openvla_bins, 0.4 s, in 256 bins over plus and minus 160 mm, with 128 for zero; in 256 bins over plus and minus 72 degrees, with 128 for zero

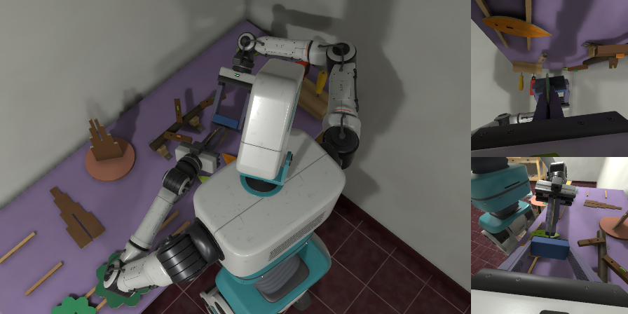R -26 -114 1527, -27 95 15, -88 -30 36, 89. L -47 -81 1492, 46 -58 67, -89 -29 36, 3. Base. Camera 1422, 2 -49 -87

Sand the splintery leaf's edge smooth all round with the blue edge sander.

130 126 131 124 127 130 158 128 126 126 133 129 126 10 128 128 128
